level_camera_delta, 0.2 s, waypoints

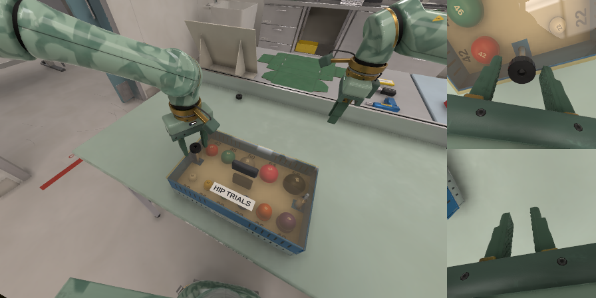R 322 294 376, 1 100 0, 46 0 89, 24. L -82 348 303, 1 100 1, -85 1 -52, 50. Base. Camera 455, 0 76 65, 100 0 0

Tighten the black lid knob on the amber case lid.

R500500500 L500501500500499500500 B500500500
